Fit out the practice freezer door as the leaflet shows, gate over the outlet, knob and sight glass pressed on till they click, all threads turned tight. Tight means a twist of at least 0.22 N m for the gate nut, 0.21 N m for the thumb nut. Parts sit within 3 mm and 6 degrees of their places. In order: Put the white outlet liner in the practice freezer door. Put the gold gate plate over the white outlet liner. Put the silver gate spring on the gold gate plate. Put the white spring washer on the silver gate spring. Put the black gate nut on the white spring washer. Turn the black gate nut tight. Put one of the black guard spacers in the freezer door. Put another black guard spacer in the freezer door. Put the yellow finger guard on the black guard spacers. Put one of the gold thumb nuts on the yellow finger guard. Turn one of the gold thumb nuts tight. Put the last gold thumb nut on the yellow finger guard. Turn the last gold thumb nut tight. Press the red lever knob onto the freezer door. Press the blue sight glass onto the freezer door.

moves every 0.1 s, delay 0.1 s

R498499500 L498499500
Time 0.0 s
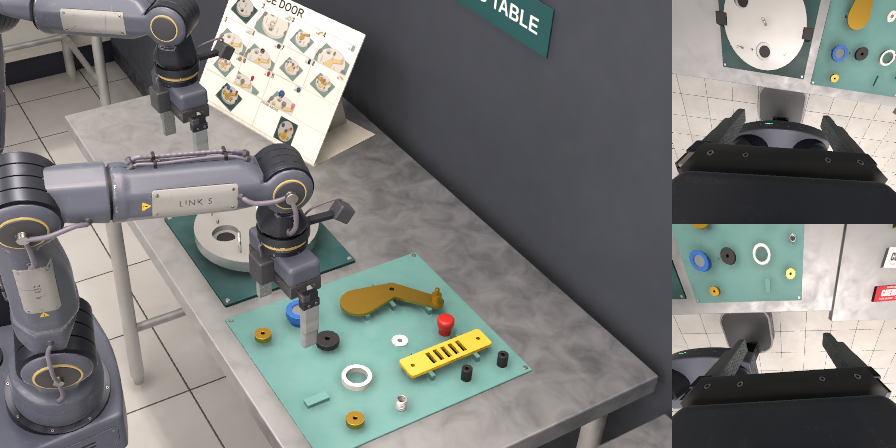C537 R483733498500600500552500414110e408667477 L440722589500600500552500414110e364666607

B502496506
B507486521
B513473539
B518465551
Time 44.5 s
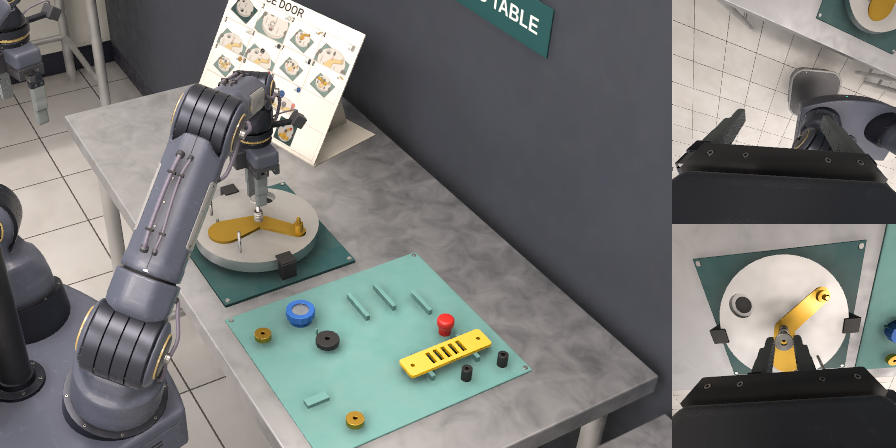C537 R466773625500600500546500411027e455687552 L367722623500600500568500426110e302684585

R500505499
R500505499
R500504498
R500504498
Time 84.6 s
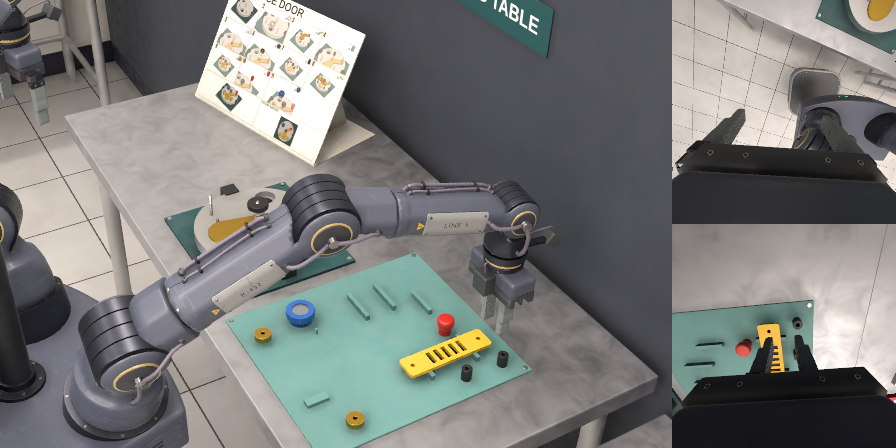C537 R568779540499600501547501412030e495702516 L367722622500600500568500426110e301684585

R507510494
R501505499
hold
hold
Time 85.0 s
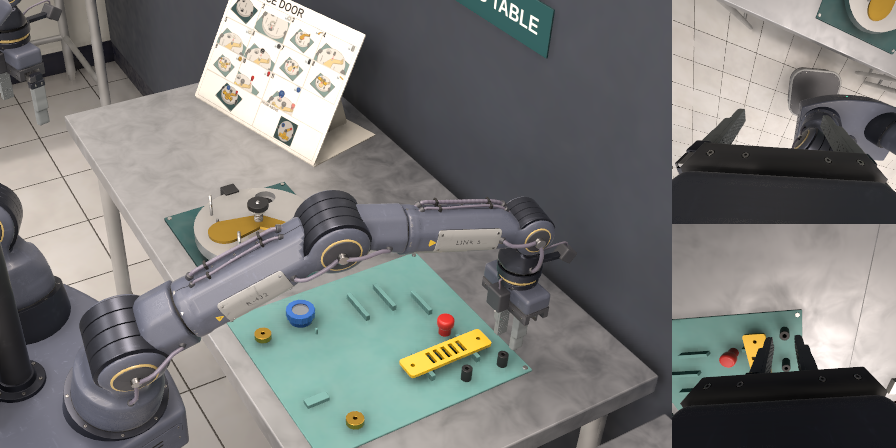C537 R572783538500600501547501412030e499709515 L367722622500600500568500426110e301684585

hold
hold
hold
R498499501
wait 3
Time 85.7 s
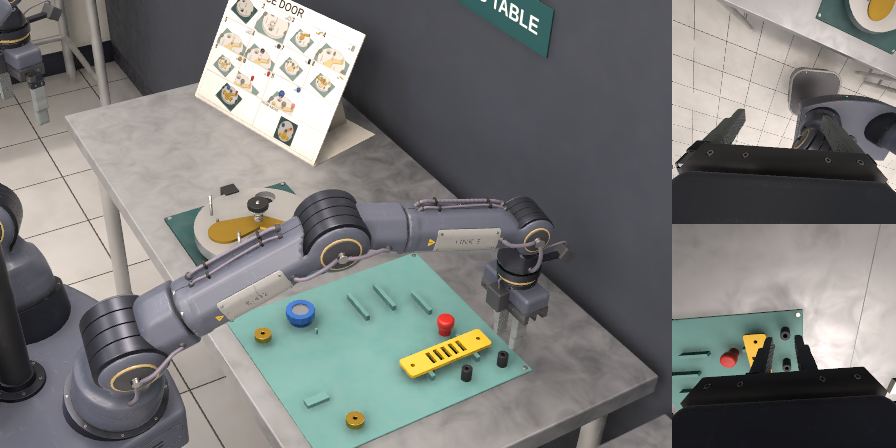C537 R572783538500600501547501412030e498708515 L367722622500600500568500426110e302684585

R497505499500509500500
R496512498500519500500
R496520498500524500500
R497523499500523500500
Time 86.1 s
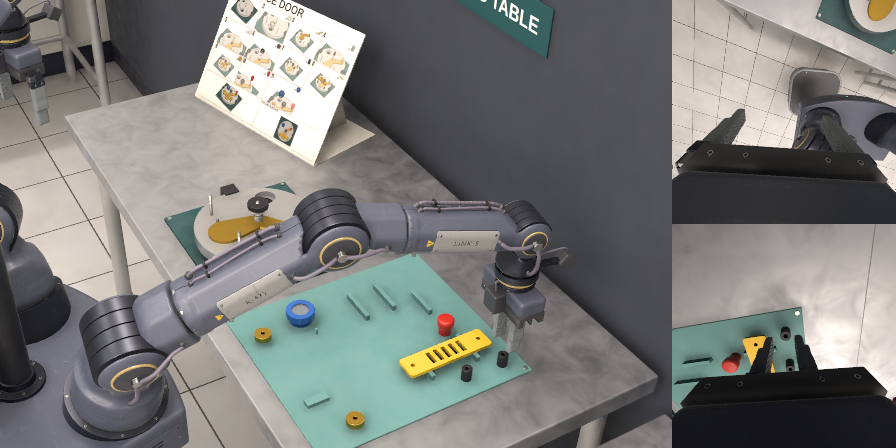C537 R571785538500600500535500406030e498708515 L367722622500600500568500426110e302684585

R498520499500514500500
R499513499500505499480
R499507499
hold
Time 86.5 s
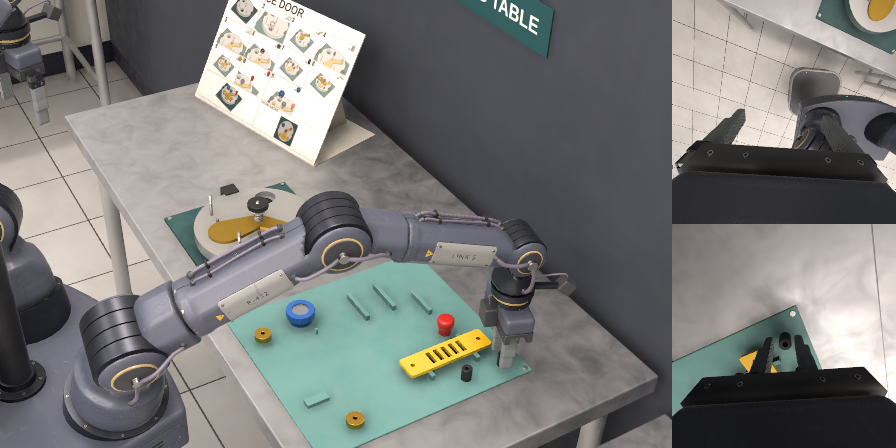C537 R571794537500600500514500401030e499710516 L367722622500600500568500426110e302684585

R499499500
hold
hold
hold
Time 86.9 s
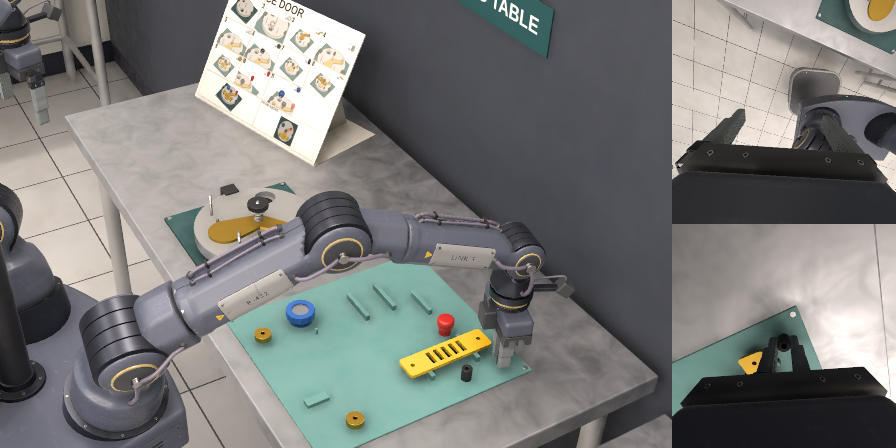C537 R570794537500600500514500401017e499710516 L367722622500600500568500426110e301684585

hold
R499490499500500500504
R498480501500501500500
R490468506500502500500
R479461513500504500500
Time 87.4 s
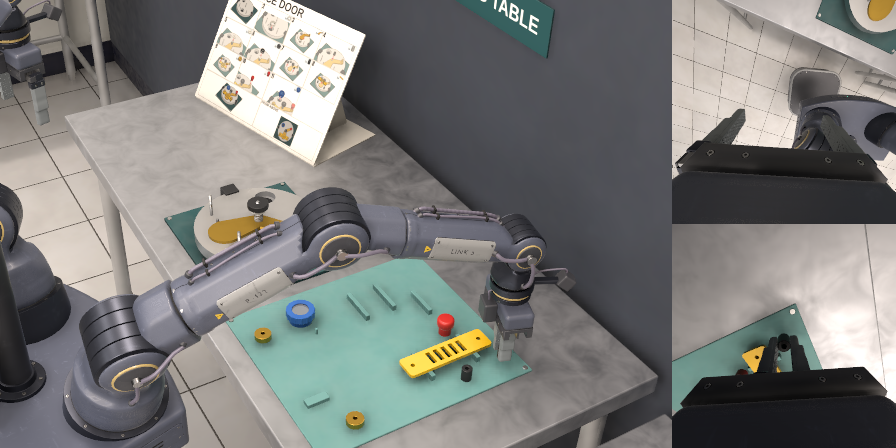C537 R570789538500600500513500401017e498708516 L367722622500600500568500426110e302684585

R464468523500505500500
R452479533500505501500
R446489538500505501500
R444492539500506500500
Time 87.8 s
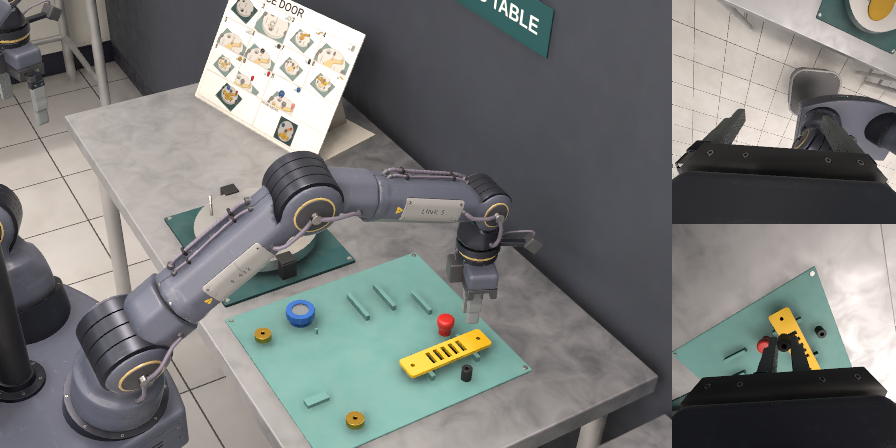C537 R554778549500600500506500400017e489695518 L367722622500600500568500426110e302684585

R445493537500506500500
R445493537500506501500
R444493538500505501500
R445494537500505500500
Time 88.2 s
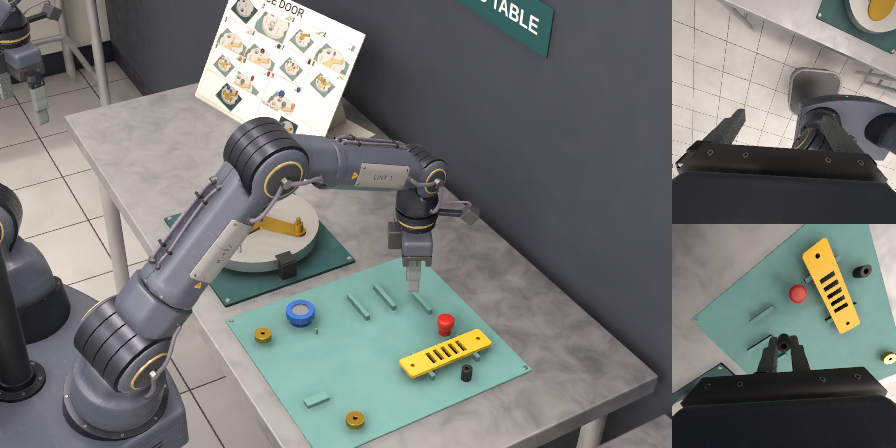C537 R532775566500600500497500400017e476684522 L367722622500600500568500426110e302684585

R444493538500506500500
R446493537500506500500
R445494537500506501500
R444494538500505501500
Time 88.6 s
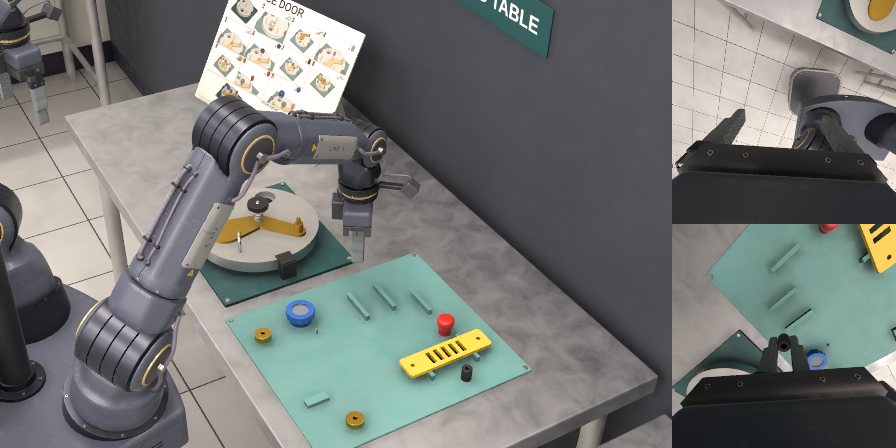C537 R506772585501600500488500401017e464678529 L367722622500600500568500426110e302684585

R444494538500505501500
R444493538501506500500
R445493537501506500500
R444493538501506500500
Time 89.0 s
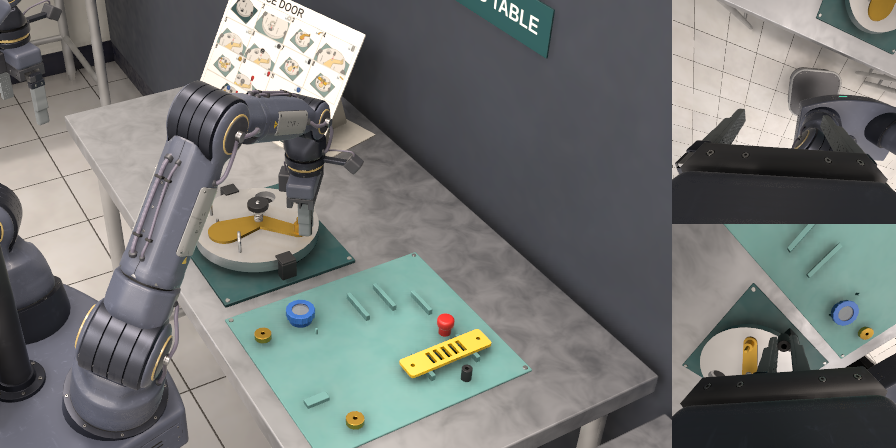C537 R486770600500600500481500402017e457677535 L367722623500600500568500426110e302684585

R445494537500505500500
R446494537500505500500
R444493538500505501500
R446494536501505501500
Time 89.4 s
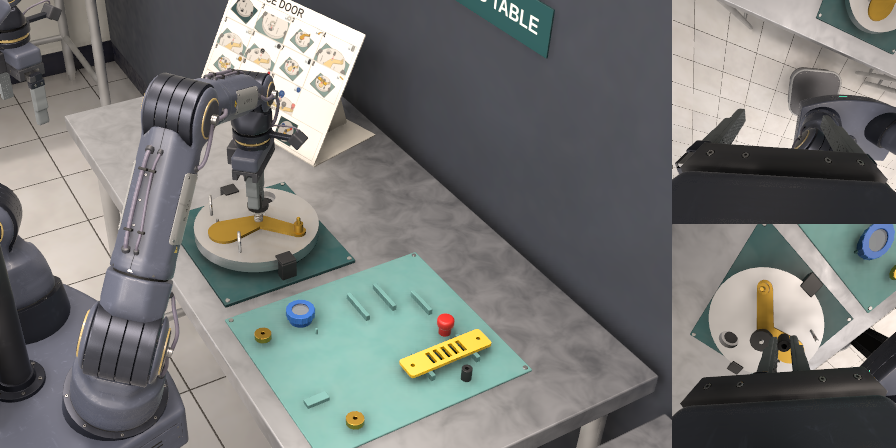C537 R464768617501600499473499404017e446678546 L367722623500600500568500426110e302684585

R450498533
R457503529
R474508517500500500500
R488510507
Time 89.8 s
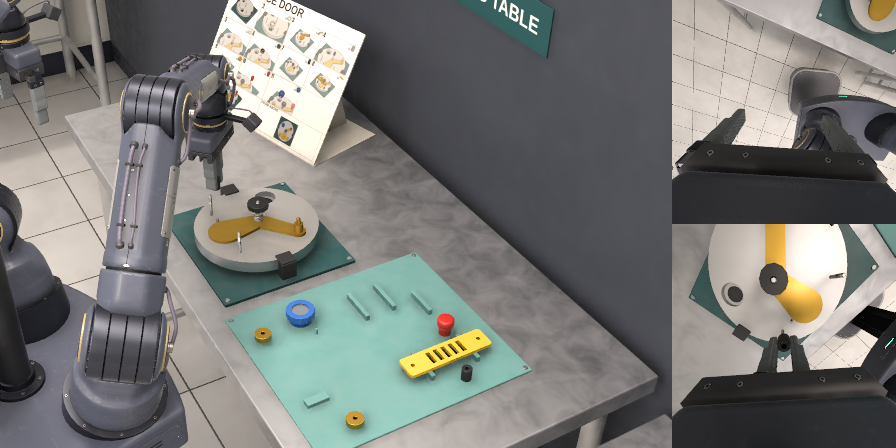C537 R444768631500600500470500405017e436684556 L367722623500600500568500426110e302684585

R498507501
hold
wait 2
R500499498
hold
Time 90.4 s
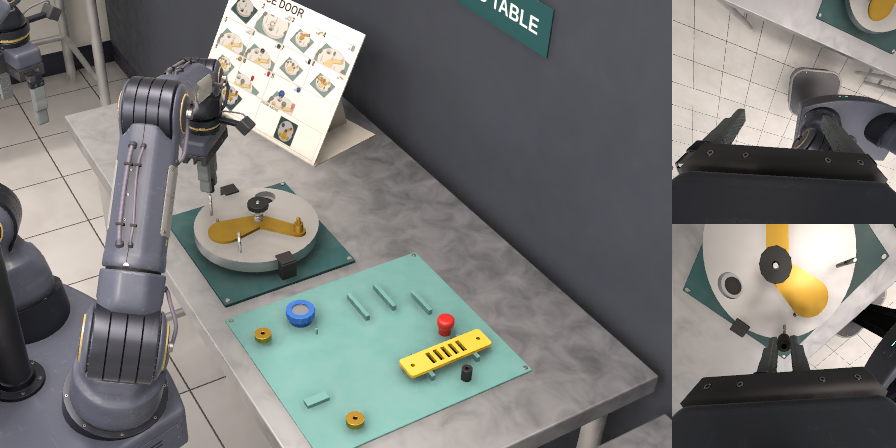C537 R443770632500600500470500405017e435686558 L367722623500600500568500426110e302684585

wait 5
R500501498
R500503498
R500505498
R500505498
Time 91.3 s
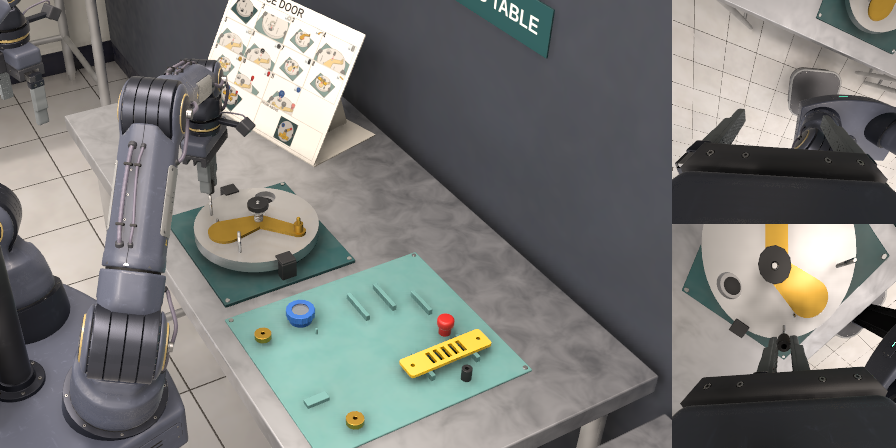C537 R443771632500600500470500405017e435686558 L367722623500600500568500426110e302684585

R500505498
R500505499
R500505499
R500505499
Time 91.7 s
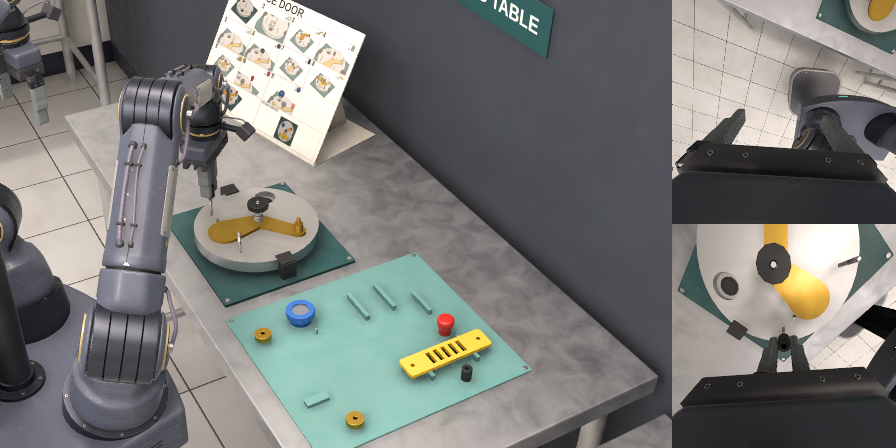C537 R443774632500600500470500405017e435686559 L367722623500600500568500426110e302684585

R500505498
R500505498
R500505499
R500505499
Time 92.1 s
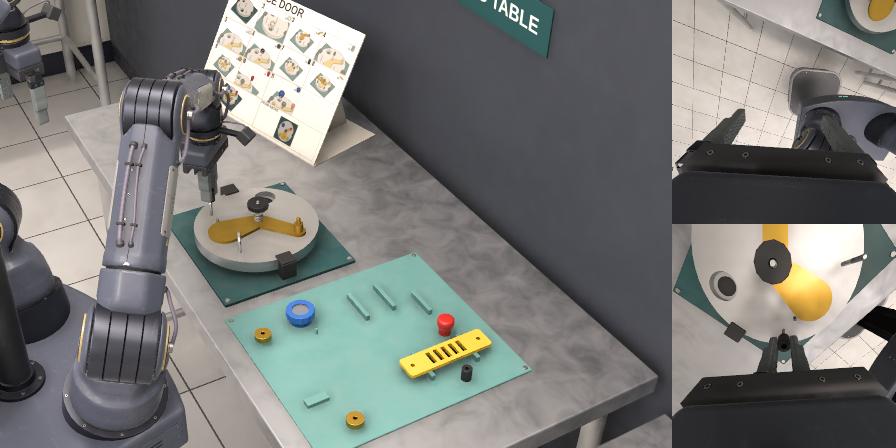C537 R443776631500600500470500405017e435687560 L367722623500600500568500426110e302684585

R500504499
R500504498
R500503498
hold
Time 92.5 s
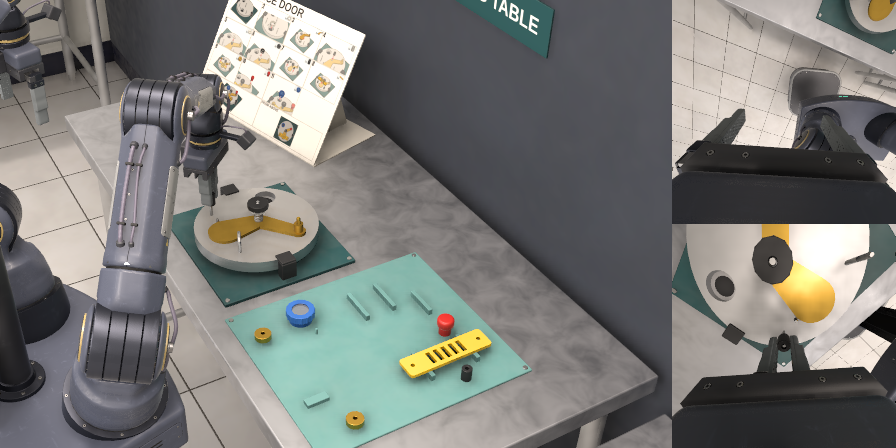C537 R443778632500600500470500405017e435688560 L367722623500600500568500426110e302684585

R500500499
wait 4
R501499498
R501499497
hold
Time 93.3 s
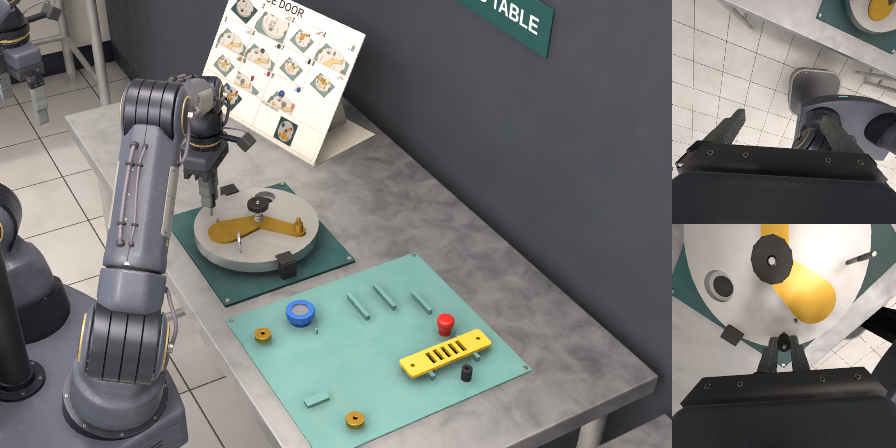C537 R443779631500600500470500405017e435688560 L367722623500600500568500426110e302684585

hold
hold
R501506498
R501512498
R501514498
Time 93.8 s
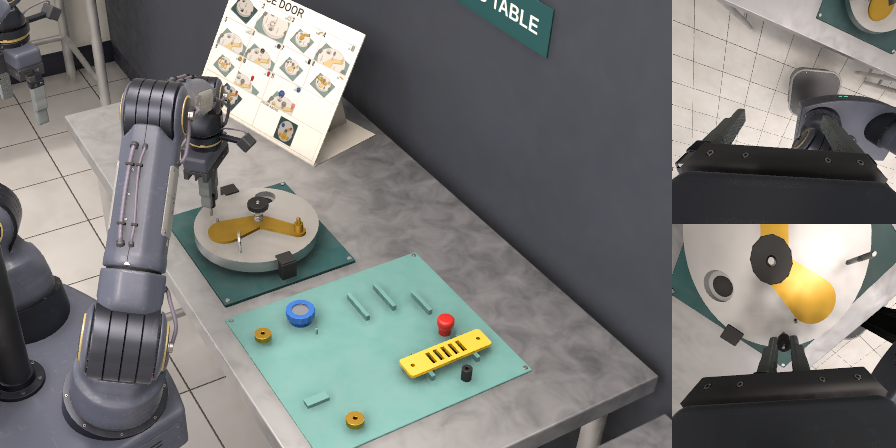C537 R443780631500600500470500405017e435688560 L367722623500600500568500426110e302684585

R501512498
R501508498
hold
hold
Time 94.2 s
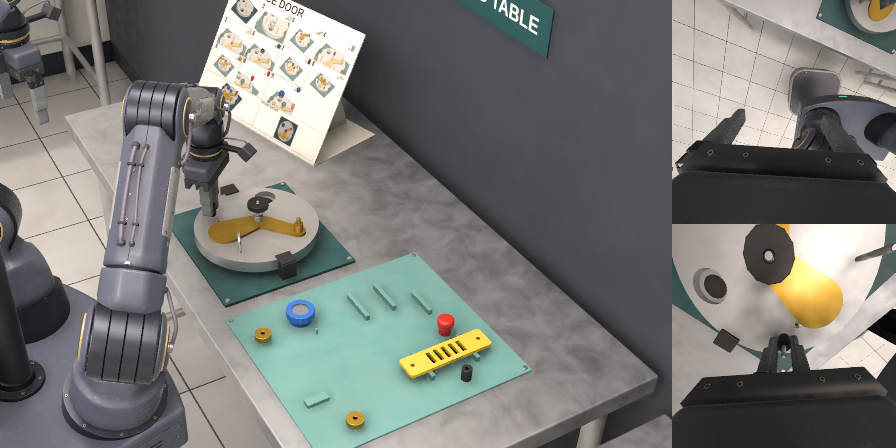C537 R443784631500600500470500405017e435690562 L367722623500600500568500426110e302684585

hold
R501500498500500500513
hold
hold
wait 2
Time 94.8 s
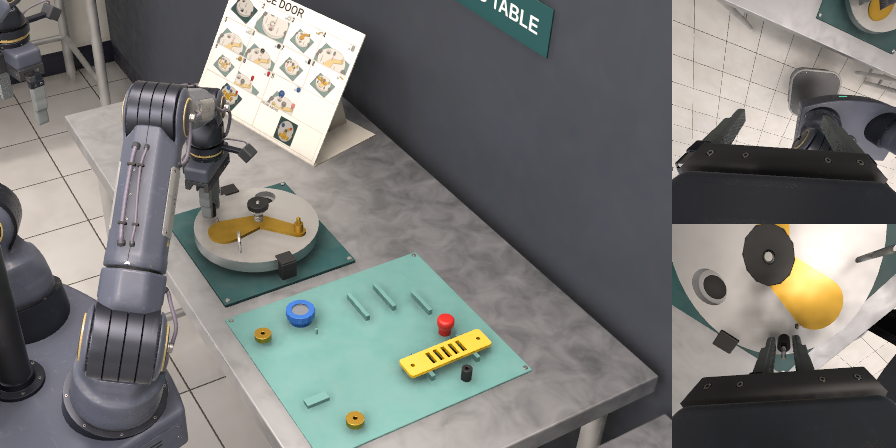C537 R443785631500600500470500405030e435690562 L367722623500600500568500426110e302684585

hold
R499495498
R500488498
R500478499
R500468499500499500500
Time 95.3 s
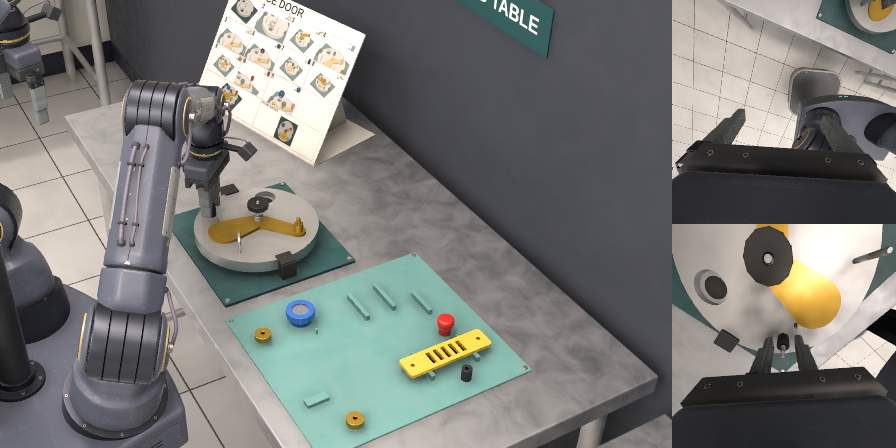C537 R443783631500600500470500405030e435689561 L367722623500600500568500426110e302684585

R506467493500495500500
R517477483500491500500
R531489473500486500500
R541497465500482500500
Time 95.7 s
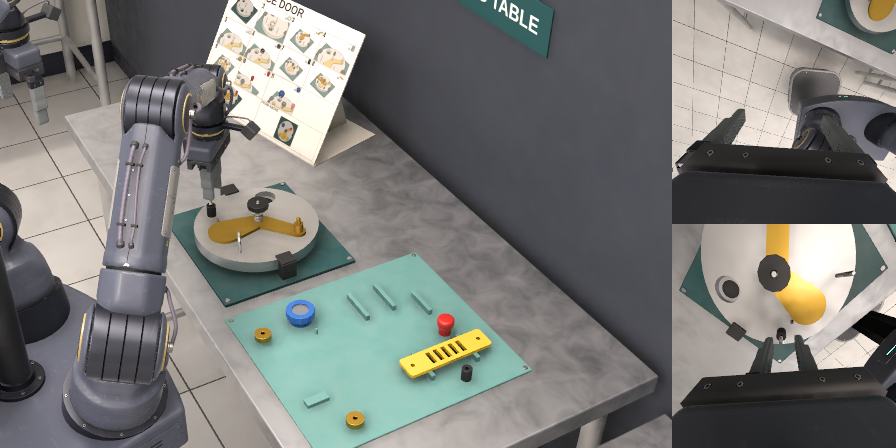C537 R448771627500600500479500402030e439682553 L367722623500600500568500426110e302684585

R547501458500479499500
R547503456500478500500
R547502457500478500500
R548502458500478500500
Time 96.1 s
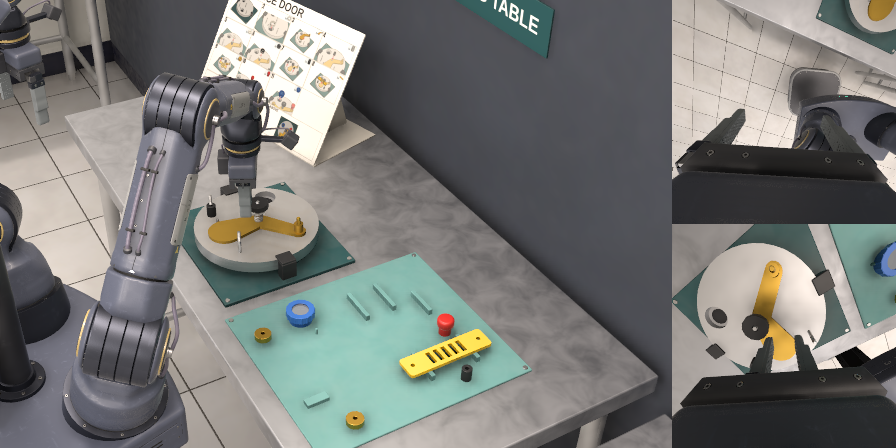C537 R464771612500600500505500400030e448678543 L367722623500600500568500426110e302684585

R548502457500478500500
R548503457500478500500
R547503457500478499500
R548503457500478499500
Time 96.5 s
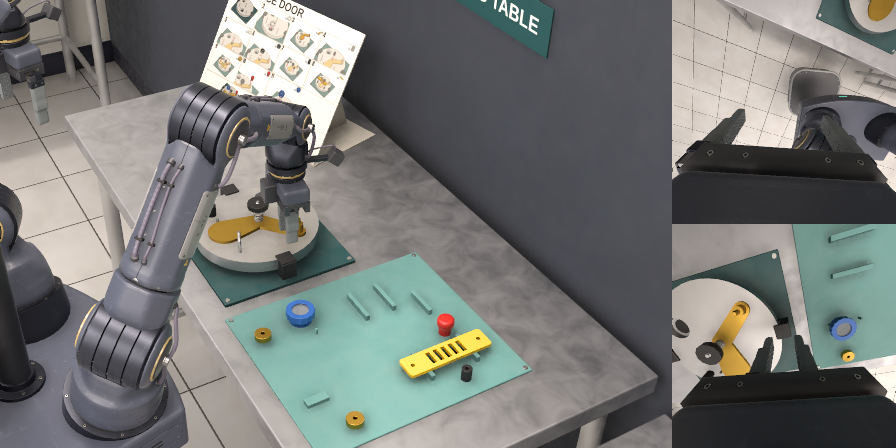C537 R484773594500600501536501407030e459675530 L367722623500600500568500426110e302684585

R548502457500478500500
R548502457499478500500
R549502457499478499500
R548503457500478499500
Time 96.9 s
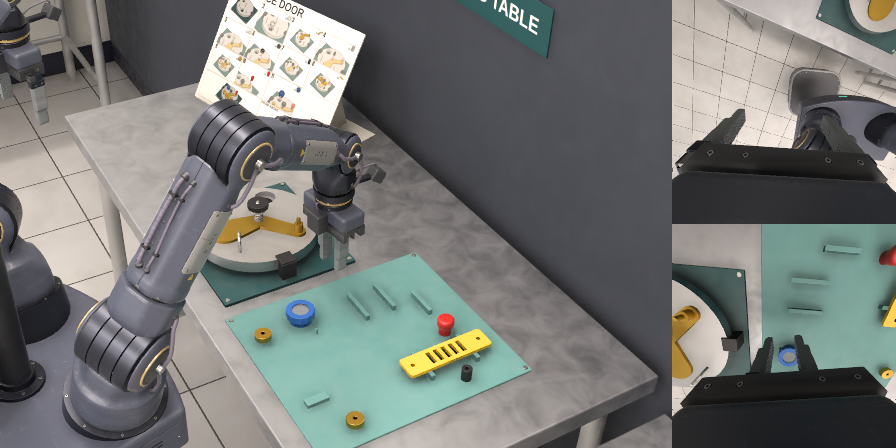C537 R504774576500600500563501423030e467676519 L367722623500600500568500426110e302684585

R548503457500478500500
R547502457500478500500
R547502458500478499500
R548502457500478499500
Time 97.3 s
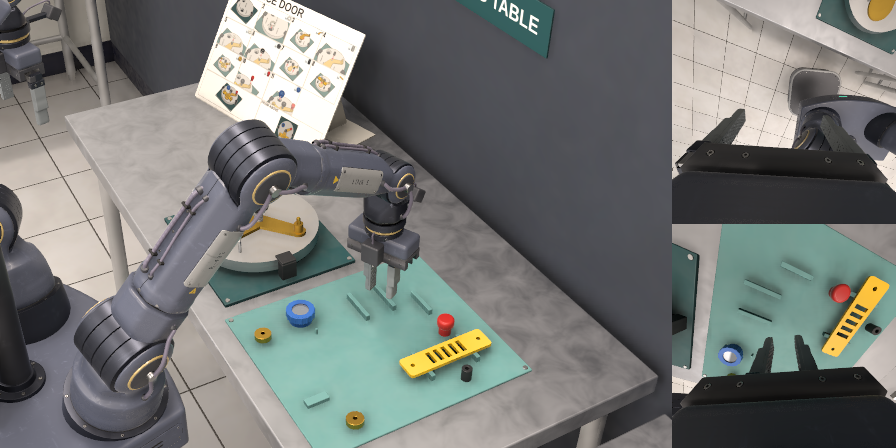C537 R523775558500600500584501446030e474679510 L367722622500600500568500426110e302684585

R547503459500479500500
R548503457500481500500
R544505461500487499500
R538509465500494499500
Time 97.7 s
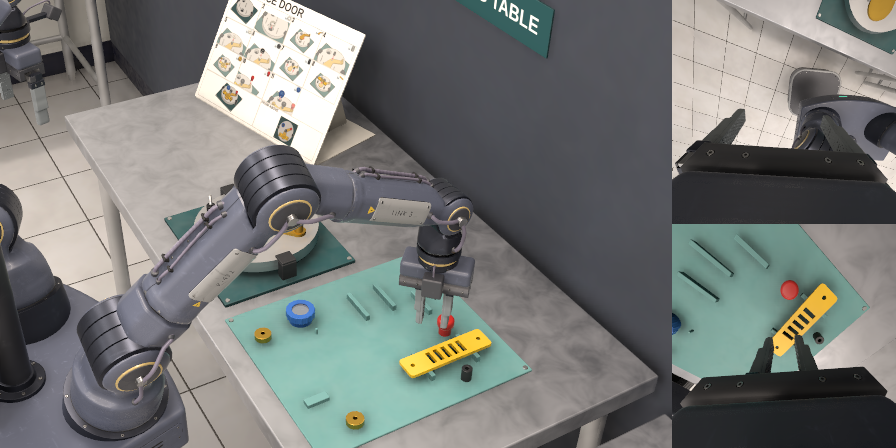C537 R545777537499600501597501476030e484687503 L367722622500600500568500426110e302684585

R528512474
R515512486
R504508496
hold
